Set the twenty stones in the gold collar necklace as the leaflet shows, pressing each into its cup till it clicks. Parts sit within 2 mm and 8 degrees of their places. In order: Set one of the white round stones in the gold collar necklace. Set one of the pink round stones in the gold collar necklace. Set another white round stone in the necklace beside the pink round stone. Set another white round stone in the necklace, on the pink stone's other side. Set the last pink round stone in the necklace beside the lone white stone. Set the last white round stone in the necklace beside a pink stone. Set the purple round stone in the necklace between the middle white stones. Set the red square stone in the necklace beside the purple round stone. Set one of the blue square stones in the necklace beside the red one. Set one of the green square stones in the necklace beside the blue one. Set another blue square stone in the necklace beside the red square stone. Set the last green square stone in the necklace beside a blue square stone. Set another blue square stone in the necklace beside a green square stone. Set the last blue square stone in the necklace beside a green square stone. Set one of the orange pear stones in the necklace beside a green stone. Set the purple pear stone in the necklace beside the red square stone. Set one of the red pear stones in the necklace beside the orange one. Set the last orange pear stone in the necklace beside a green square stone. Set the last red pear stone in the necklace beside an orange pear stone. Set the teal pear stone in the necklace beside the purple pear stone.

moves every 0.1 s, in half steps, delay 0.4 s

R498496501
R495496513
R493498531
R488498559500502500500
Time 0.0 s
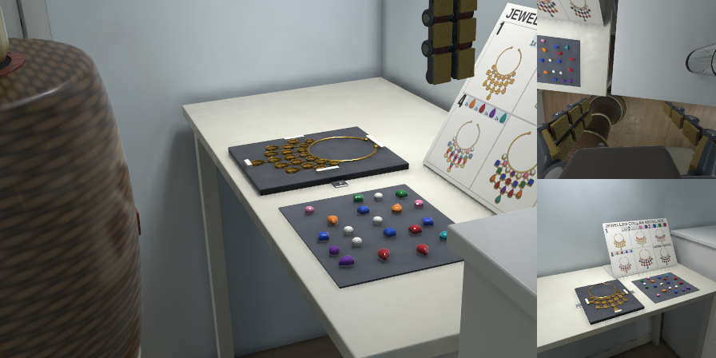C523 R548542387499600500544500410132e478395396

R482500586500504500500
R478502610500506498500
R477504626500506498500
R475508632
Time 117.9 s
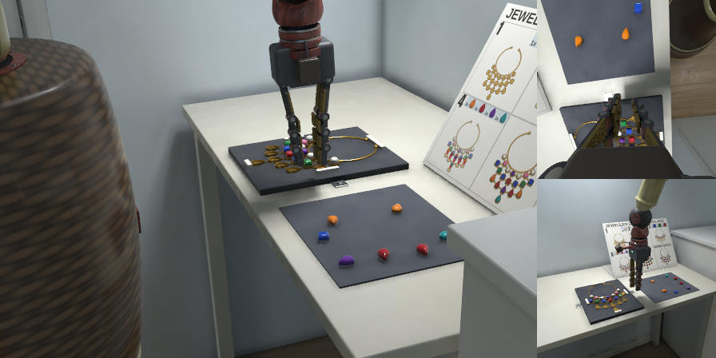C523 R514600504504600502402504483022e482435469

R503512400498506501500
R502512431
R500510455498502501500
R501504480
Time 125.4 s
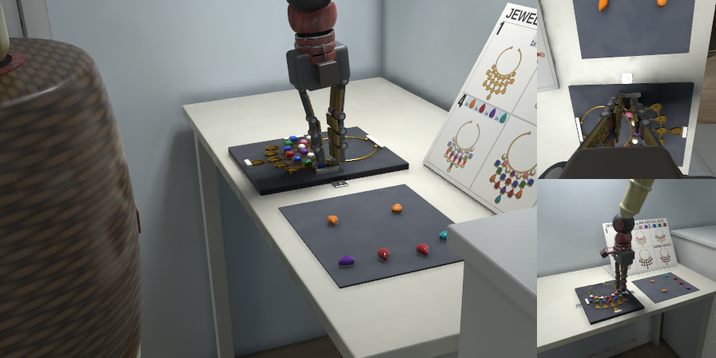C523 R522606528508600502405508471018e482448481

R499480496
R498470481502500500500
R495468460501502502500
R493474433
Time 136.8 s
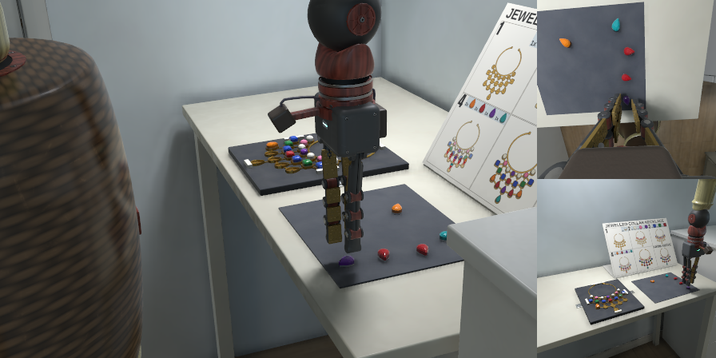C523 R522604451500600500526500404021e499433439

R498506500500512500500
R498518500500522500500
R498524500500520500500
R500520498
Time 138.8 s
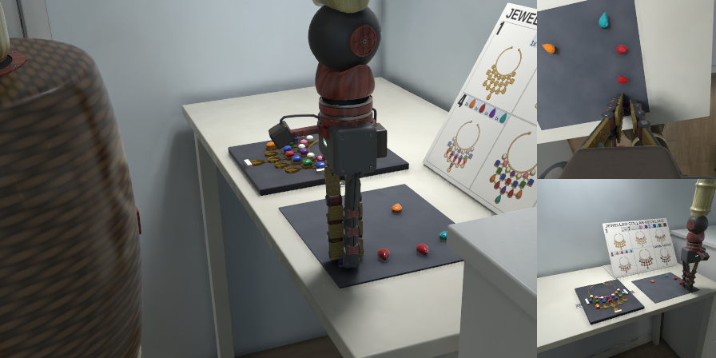C523 R522610451500600500515500401013e501438441

hold
R499480498
R498462500500498500500
R495444511500486498500
R490438526500472500500
R484442550500452500500
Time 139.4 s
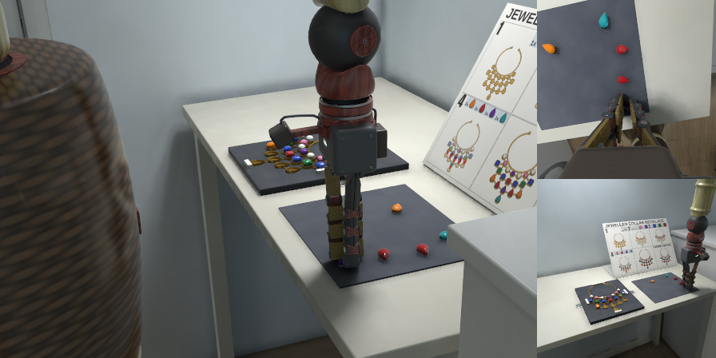C523 R522609451500600500515500401012e501437441

R482456568500434502500
R477476583500420502500
R475488591500412500500
R474496595502408500500
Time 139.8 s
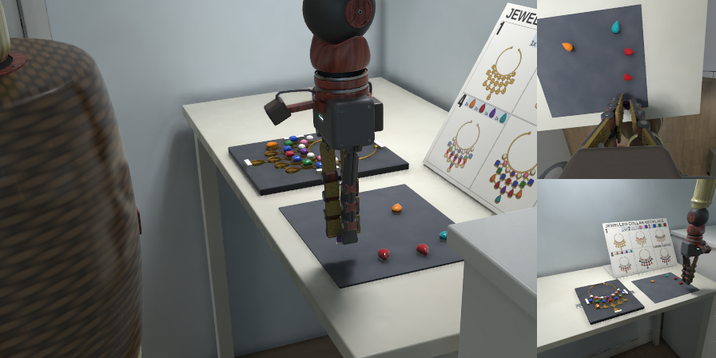C523 R521599455501600500528500404012e494427442

R472496594502406500500
R472496594502406500500
R472496594502408500500
R474496593502408500500
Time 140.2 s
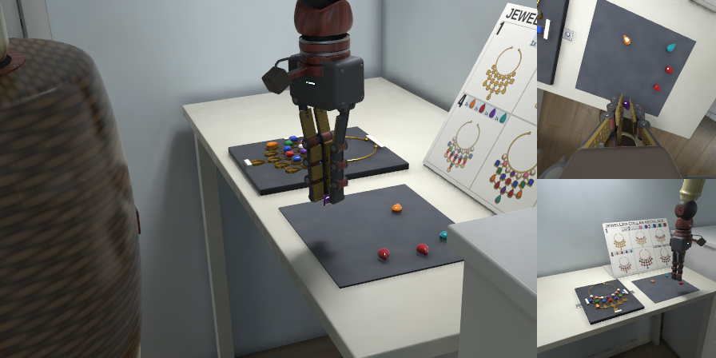C523 R516595472501600499576499435012e487426453

R474496593502408500500
R474498593500406500500
R474496595500406500500
R474496595502406500500
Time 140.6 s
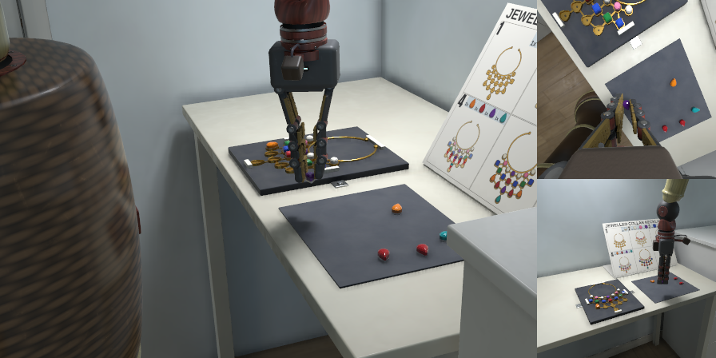C523 R511595492500600500600500496012e481428464

R472496592502408500500
R473496590502408500500
R473496590502408500500
R479494583502418500500
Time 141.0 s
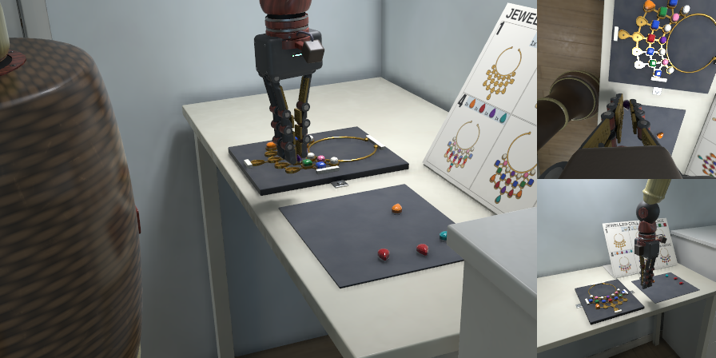C523 R506595512500600499581500559012e475432474

R480496567502432500500
R487496546502450500500
R489496528502468500500
R495494513502486500500
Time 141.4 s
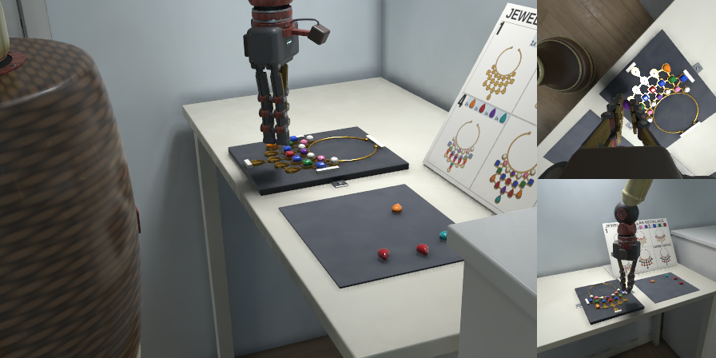C523 R500595531500600499528501596012e470437483

hold
hold
hold
R500518498
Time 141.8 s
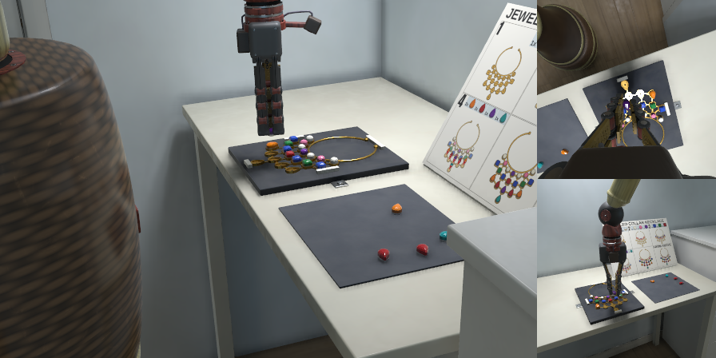C523 R498595540500600500497500600012e468439486

R500536498
R499546496
R500538500
R499530498
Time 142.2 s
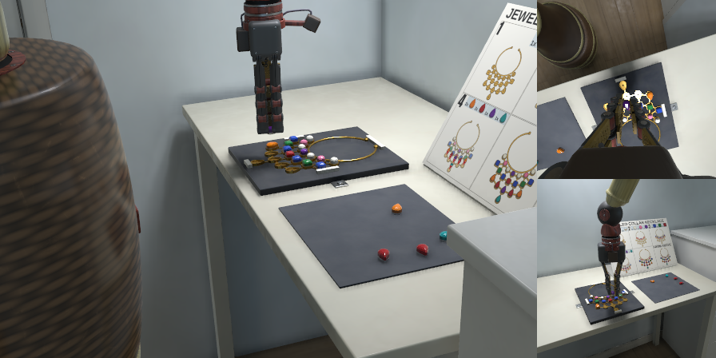C523 R498595540499600500497500600012e468440486

R499520496
R499510496
R499504498
R499504498
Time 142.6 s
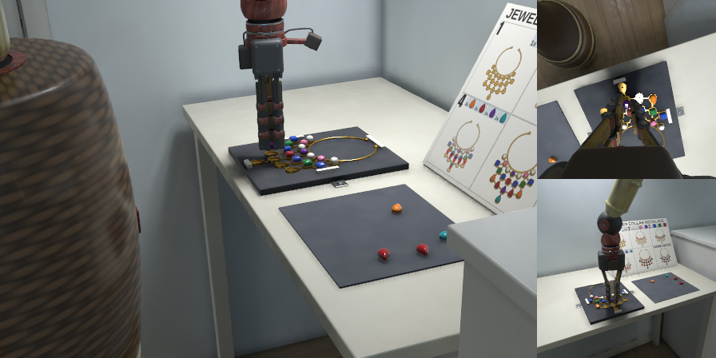C523 R498604541499600500497500600012e470447489

R499504498
hold
hold
R499510498
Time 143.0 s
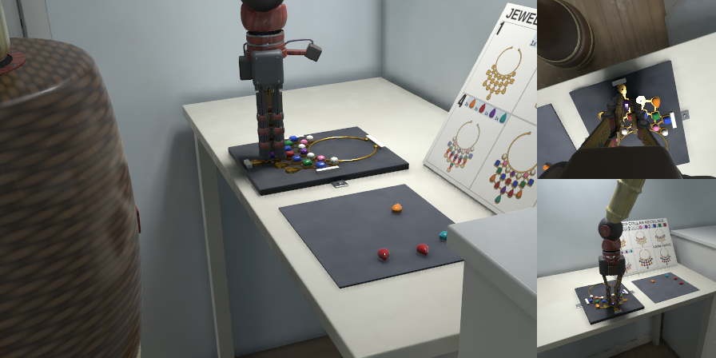C523 R498607540500600500497500600012e470449489

R499516498
R499516498
R499516498
hold
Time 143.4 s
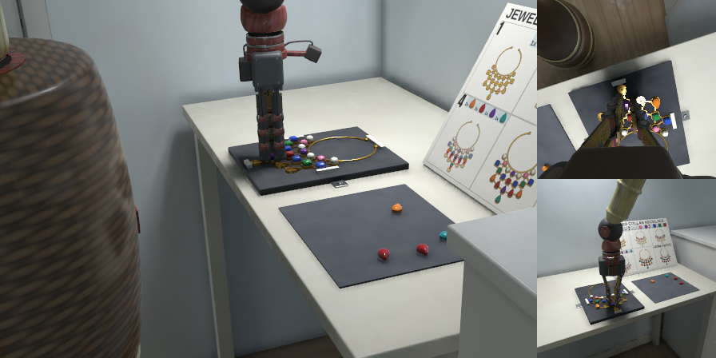C523 R498608540500600500497500600012e470450490

hold
R499508498
R499500496502500500510
R499498496502500500508
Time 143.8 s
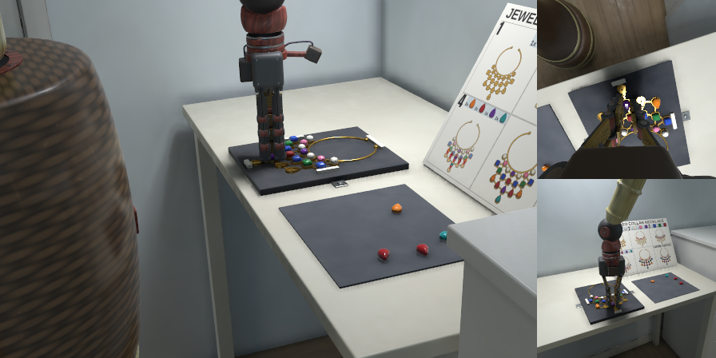C523 R498608540500600500497500600012e470451490

Re504502511
R499498498500500498500
R499496496
hold
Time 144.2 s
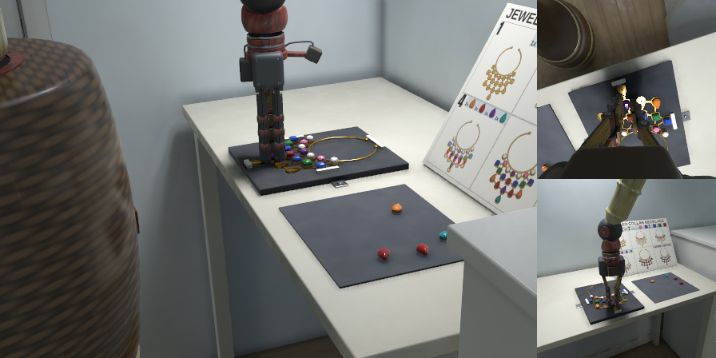C523 R498608540499600500497500600013e470450490

hold
hold
R499494498
R499482498
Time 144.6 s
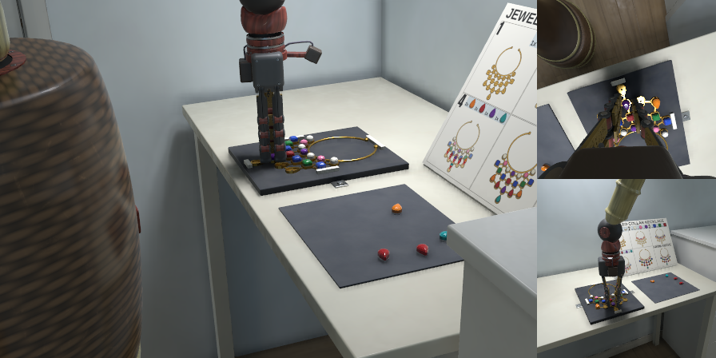C523 R498608540500600500496500600020e470449490

R501468496
R508464481500510500500
R519470461500520500500
R535476436500536500500
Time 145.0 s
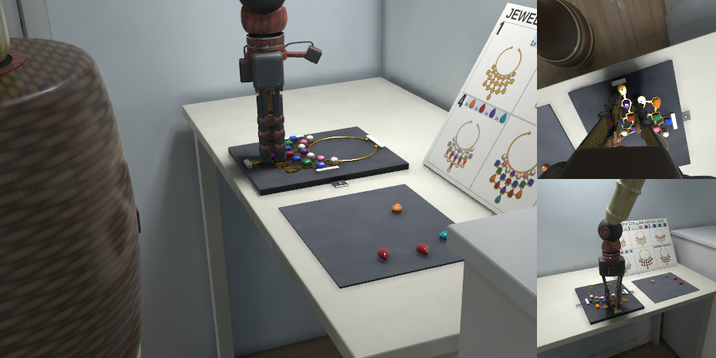C523 R498607540500600500497500600021e470449490

R549482415500548500500
R559488397500560500500
R565492388500566500500
R567496382500568500500
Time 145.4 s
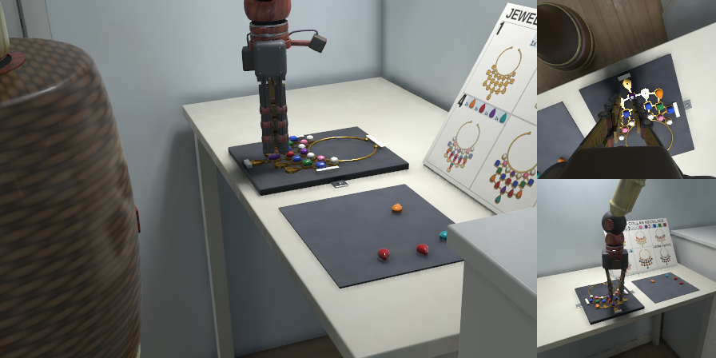C523 R502601534500600500510500599021e473442485

R567498382500568500500
R567498382498568500500
R567498382498568500500
R568496384498568500500
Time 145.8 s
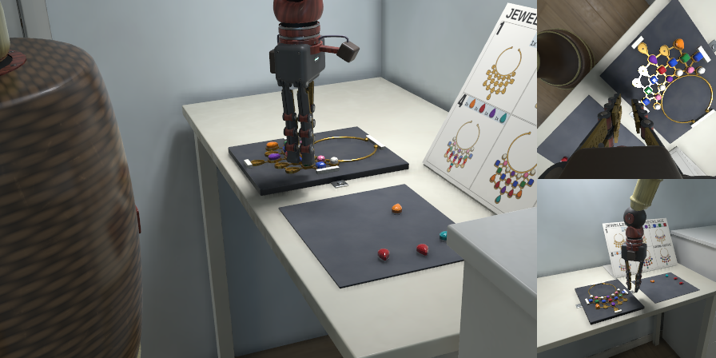C523 R515600512500600501553500585021e483437473

R567498382498568500500
R567502380498568500500
R566506384498568500500
R559510397498562500500
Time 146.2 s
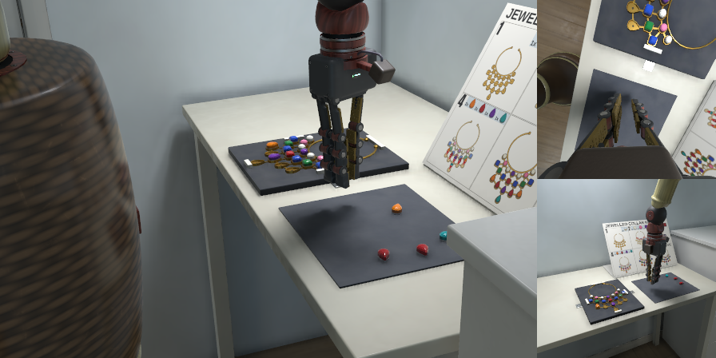C523 R529600488499600501586500550021e493435459

R551514413499550498500
R535512436499536498500
R522510460498524500500
R510502482
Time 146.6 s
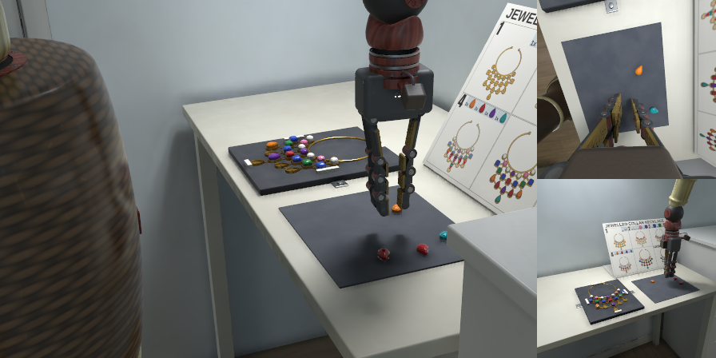C523 R542602465499600501600501505021e503436445

R503500495
hold
hold
R498496500500500498500
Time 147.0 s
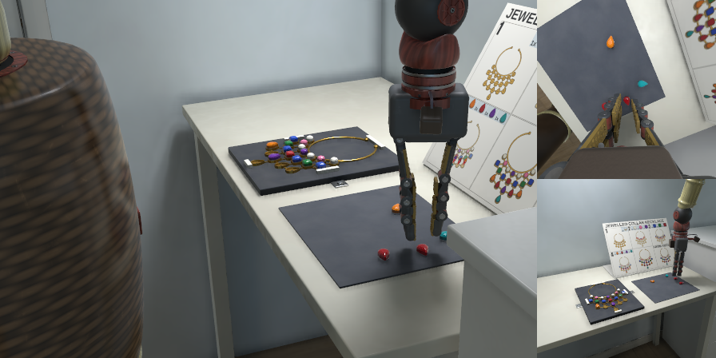C523 R548604456499600500599501486021e507439439

hold
R498502500
R498512501500496500500
R498520501
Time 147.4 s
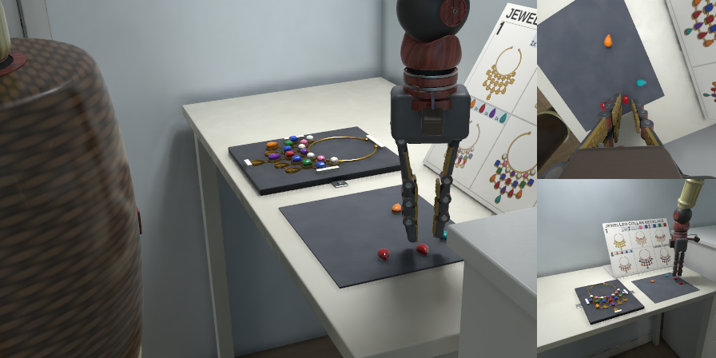C523 R548604456500600500599500487021e507439439

R498522501
R498518500
R499510498
R499504498
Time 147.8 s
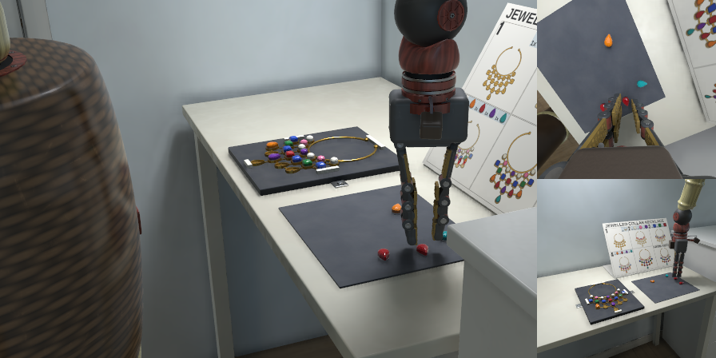C523 R547607456500600500599500488021e508441440

hold
hold
R500496498500498500479
hold
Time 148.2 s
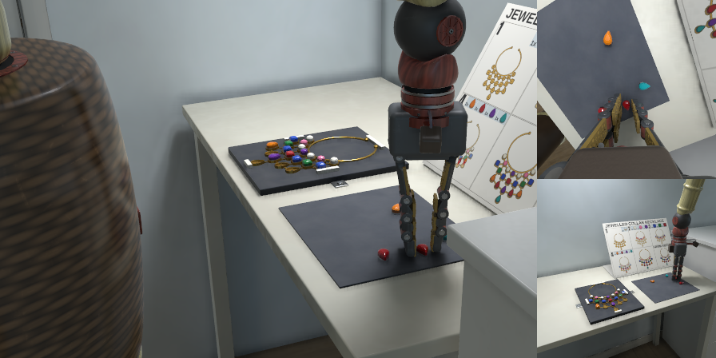C523 R547610457500600500599500488021e509444440

hold
hold
hold
hold
hold
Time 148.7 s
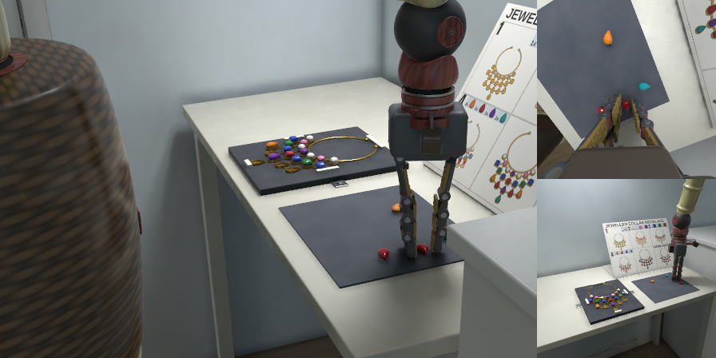C523 R547610457500600500599500489020e509444440

hold
hold
hold
R499480498
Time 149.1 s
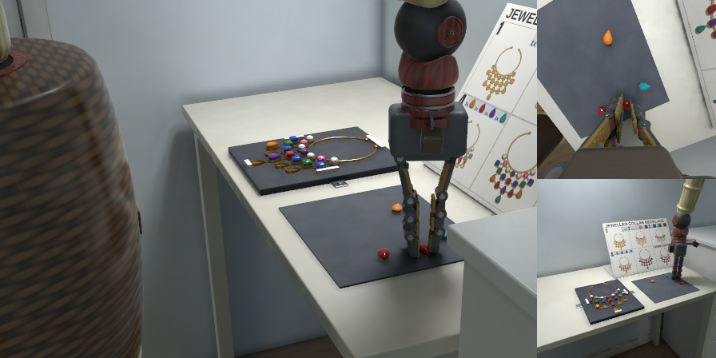C523 R547610457500600500599500489013e509444440

R496462501
R491442514500492500500
R479436530500482500500
R466442556500470500500
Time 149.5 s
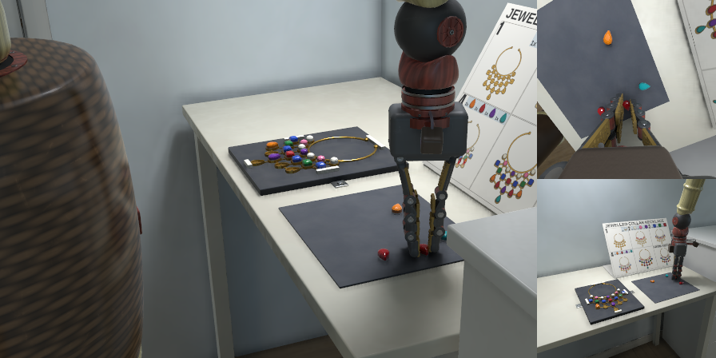C523 R547609456500600500599500489013e509443440

R453458577500458502500
R445476596500448502500
R441486605500444500500
R438494609502442500500
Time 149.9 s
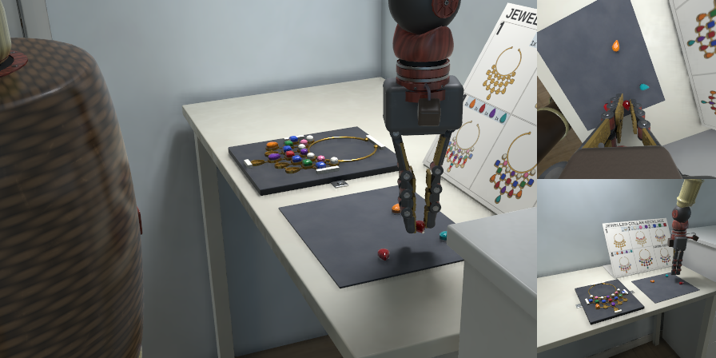C523 R545599461501600500600499497013e502433442

R438496609502440500500
R438498607501440502500
R438496607501440502500
R438496607502442500500
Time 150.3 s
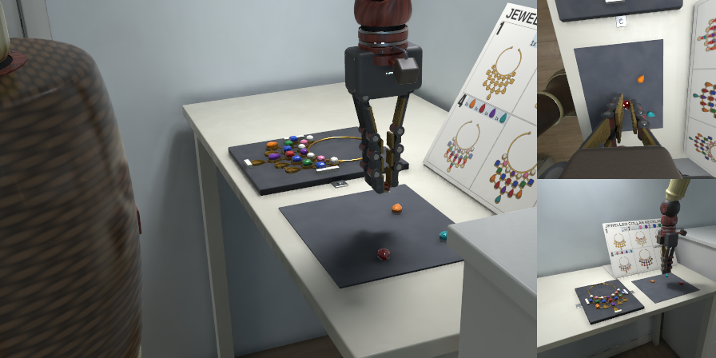C523 R534595481501600499594500533013e493431456

R438498607502442500500
R438496609502440500500
R438496609501440502500
R438496607501440502500
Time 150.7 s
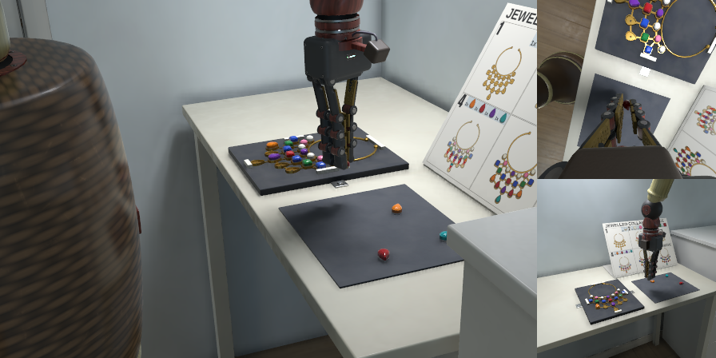C523 R521595504500600499572501570013e484433469

R441496605504442501500
R447496594504448501500
R455496578502456500500
R469496554502468500500
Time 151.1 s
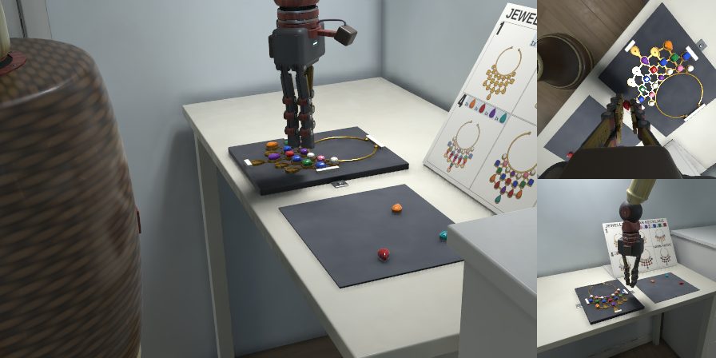C523 R509595526500600499537501593013e474437481

R480496534502480500500
R491496514
R496496501502498500500
hold
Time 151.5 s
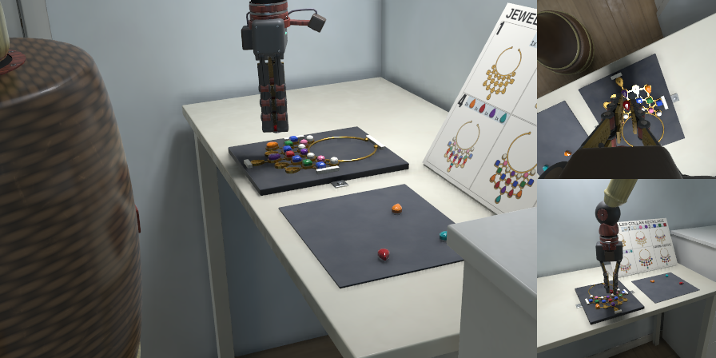C523 R498595545500600499502501600013e467441489

hold
R500516498
R500536498
R499548496
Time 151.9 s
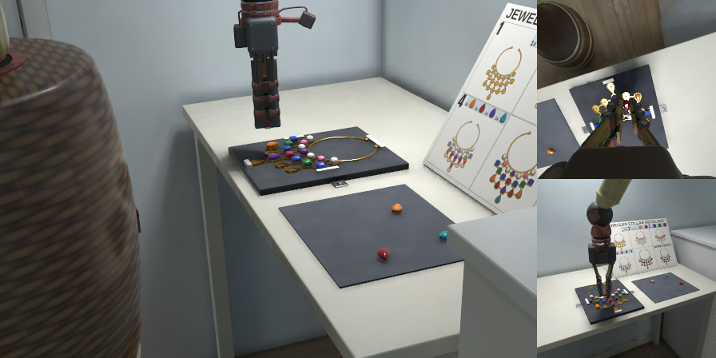C523 R497595548500600500496500600013e467442489

R500540498
R499528498
R499518496
R499512496
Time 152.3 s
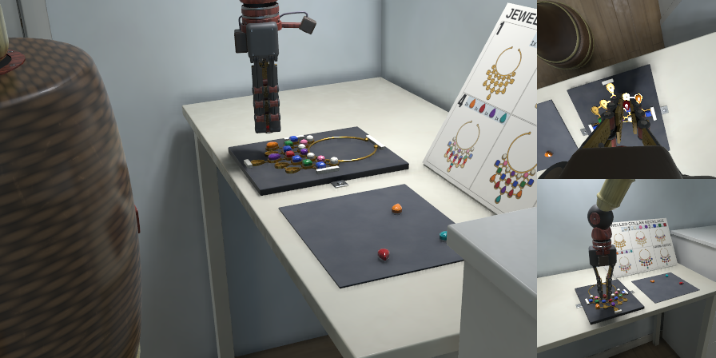C523 R497600548500600500496500600013e468447491

R499508498
R498504500
R500502498
R500500498
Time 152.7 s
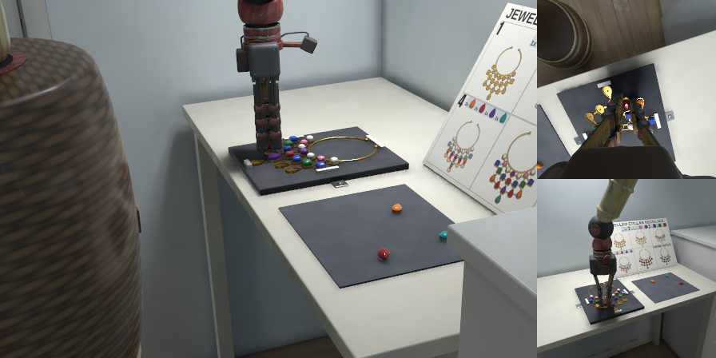C523 R497606548500600500496500600013e468451492

hold
hold
R499510498
R499516498
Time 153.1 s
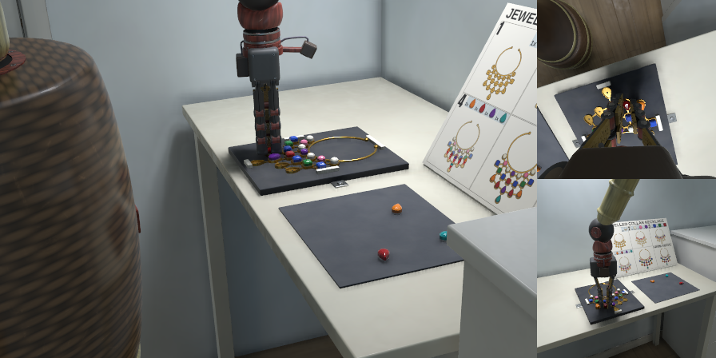C523 R497608548500600500496500600013e468452493

R499518498
hold
hold
R500508498
R500500498500500500510
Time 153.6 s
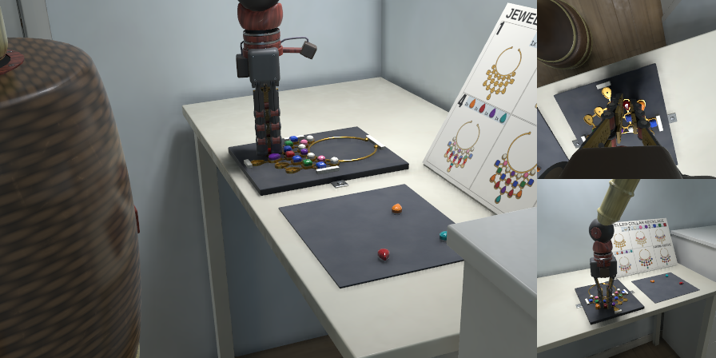C523 R497608548500600500496500600013e469453493

R499498498500500500504
hold
hold
hold
